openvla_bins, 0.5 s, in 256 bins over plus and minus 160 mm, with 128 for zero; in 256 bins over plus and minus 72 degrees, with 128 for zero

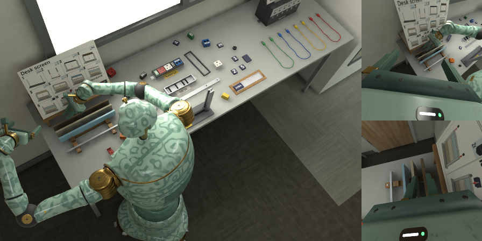R -620 -28 1961, -63 66 40, -57 -75 34, 23. L -686 25 1590, 7 -41 91, 99 16 0, 110. Base. Camera 2642, 8 -46 -88

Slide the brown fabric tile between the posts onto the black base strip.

128 134 147 128 129 130 53 128 128 128 128 128 128 255 128 128 128
